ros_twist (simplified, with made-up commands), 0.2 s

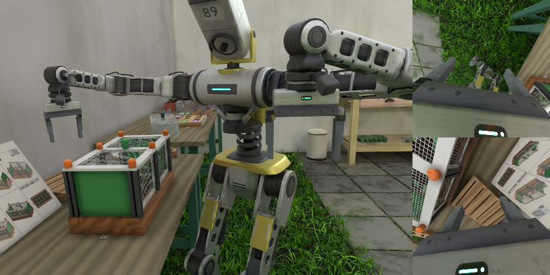R 431 -440 251, 1 0 -100, 98 -22 1, 81. L 350 361 292, 0 0 -100, 50 -87 0, 110. Base. Camera 877 557 457, -75 -62 -23, -63 78 -5

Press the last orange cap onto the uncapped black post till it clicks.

finished: true
